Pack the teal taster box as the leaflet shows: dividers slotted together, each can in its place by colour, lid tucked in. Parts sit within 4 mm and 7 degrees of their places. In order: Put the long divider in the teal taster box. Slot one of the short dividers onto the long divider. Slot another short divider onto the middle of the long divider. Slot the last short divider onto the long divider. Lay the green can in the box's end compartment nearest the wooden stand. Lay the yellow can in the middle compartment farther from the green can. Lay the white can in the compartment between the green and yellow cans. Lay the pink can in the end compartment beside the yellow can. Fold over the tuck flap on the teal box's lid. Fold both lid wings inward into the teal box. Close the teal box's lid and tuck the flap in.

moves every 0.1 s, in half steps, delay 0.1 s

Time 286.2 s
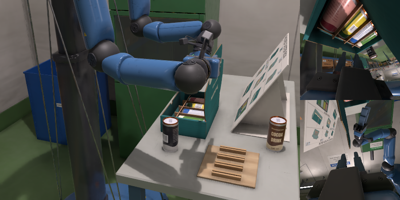C525 R543575492535511593406500535026e464571492 L531615536457578454531465412026e489573605

L500490513489480526500
L499488515488480528500
L501488515486480527500
L502488513489478526500
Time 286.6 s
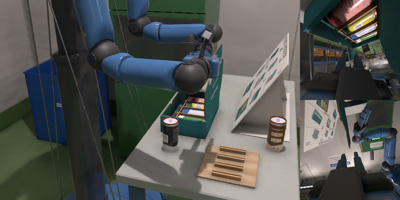C525 R543575492535511593406500535026e464571492 L531613538452565442549466420026e487573607

L502486513488478528500
L499486515488480528500
L499486515488480528500
L501484515488480528500
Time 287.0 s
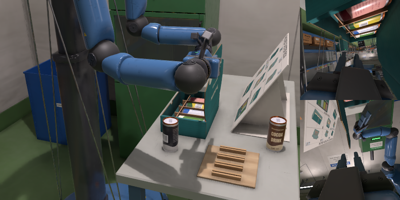C525 R543575492535511593406500535026e464571492 L531610542450547427570472434026e485573607

L503484516488480528500
L502484518488480528500
L500484517489480526500
L500484517489480526500
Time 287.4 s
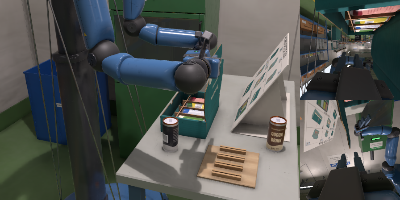C525 R543575492535511593406500535026e464571492 L532607546455530416584483449026e482573607

L503484516488480528500
L503486516489482526500
L502490513492486518500
L501492509494490513500
